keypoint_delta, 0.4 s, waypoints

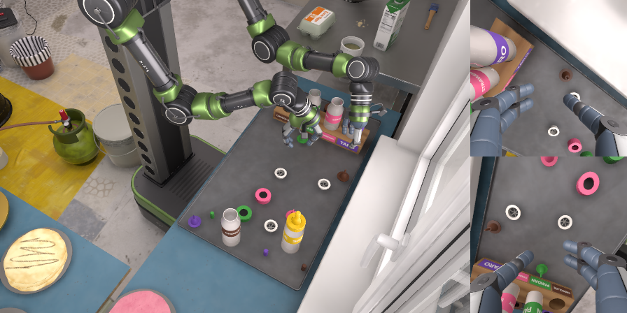R 200 970 801, 1 100 0, -100 1 3, 41, tips 0 -30 145, 12 29 147, -12 29 146. L 365 978 824, 0 100 1, 1 1 -100, 42, tips 0 30 145, 12 -29 147, -12 -29 147. Base. Camera 1137, -1 79 61, 100 1 0

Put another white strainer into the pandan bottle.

R355535411501501489495499513t500500500i500500500m500500501 L432582416495499498508500497t500500500i500500500m500500500 B500500500
